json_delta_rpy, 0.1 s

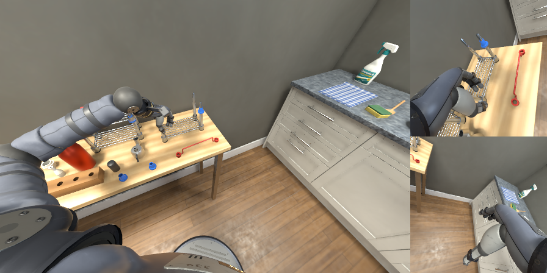R 331 -449 321, 0 0 -100, 99 14 0, 96, tips 15 -12 123, 21 106 124, 4 106 125, -13 107 122, -28 104 102. L 506 285 165, 0 1 -100, -99 12 0, 31, tips 15 -24 125, 24 -70 125, 6 -69 126, -10 -40 66, -21 -39 60. Camera 127 19 577, 66 16 -74, 24 -97 0

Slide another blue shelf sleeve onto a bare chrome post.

{"left": {"position": {"x": -23.0, "y": 9.9, "z": -12.8}, "rotation": {"roll": 0.0, "pitch": 0.3, "yaw": -4.4}}}
